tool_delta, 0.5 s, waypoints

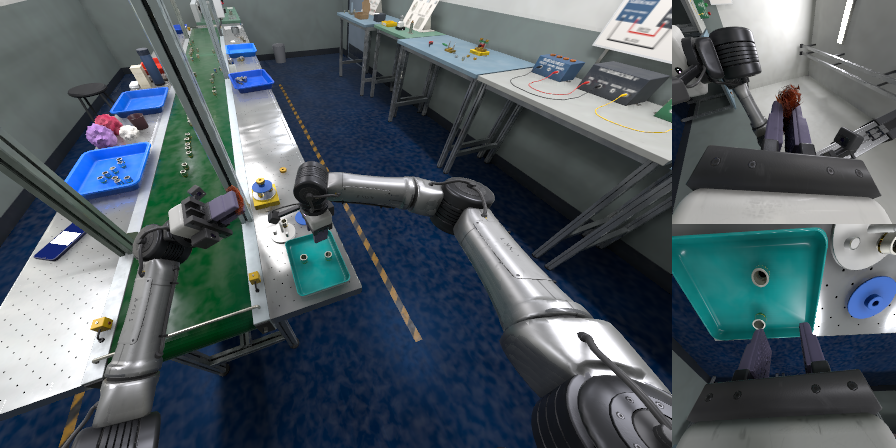R -53 494 387, 0 100 2, -47 -1 88, 38. L -194 302 302, 87 -41 27, -31 -88 -35, 8. Base. Head -38 50. Camera 593, 0 77 64, 100 0 0

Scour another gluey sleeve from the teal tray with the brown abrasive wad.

R480455526502501518500 L499500500500500500493 B500500500 E500500
